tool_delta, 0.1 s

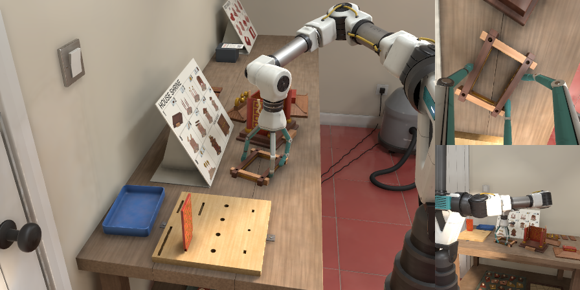R 153 724 1153, 0 100 1, 85 1 -52, 105, tips 0 -93 200, 37 21 199, -36 21 199. Base. Camera 724, -1 49 87, 100 2 0

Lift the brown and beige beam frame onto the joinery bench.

R500500501499500500536t500484494i519512500m480512500
